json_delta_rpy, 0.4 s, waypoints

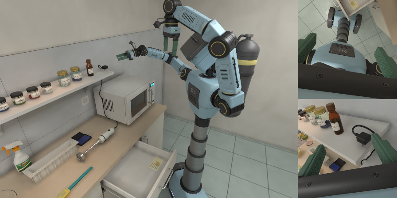R 511 -513 1444, 98 1 -22, 1 -100 0, 87. L 291 16 1590, 0 0 -100, 0 -100 0, 110. Camera 646 860 1777, -24 -85 -46, -96 27 0

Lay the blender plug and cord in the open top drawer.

{"right": {"position": {"x": 24.3, "y": -7.8, "z": -54.3}, "rotation": {"roll": 1.3, "pitch": -3.2, "yaw": -8.2}, "grip": 0.65}, "left": {"position": {"x": 0.2, "y": -0.3, "z": -0.1}}}
